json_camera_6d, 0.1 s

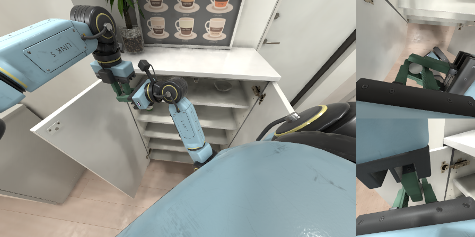R -202 -85 439, -92 0 40, 28 -72 63, 29. L -197 -84 438, 0 66 75, 96 20 -18, 28. Camera 1354, 0 -68 -73
{"right": {"position": [-0.202, -0.085, 0.439], "rotation": [-0.289, -0.691, -0.663, 0.277, -0.723, 0.633], "gripper": 0.029}, "left": {"position": [-0.197, -0.084, 0.438], "rotation": [0.272, -0.722, 0.636, 0.962, 0.205, -0.180], "gripper": 0.028}}

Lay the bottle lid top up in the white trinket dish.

{"right": {"position": [-0.203, -0.091, 0.433], "rotation": [-0.288, -0.691, -0.663, 0.276, -0.722, 0.634], "gripper": 0.025}, "left": {"position": [-0.197, -0.089, 0.432], "rotation": [0.272, -0.722, 0.636, 0.962, 0.204, -0.180], "gripper": 0.000}}
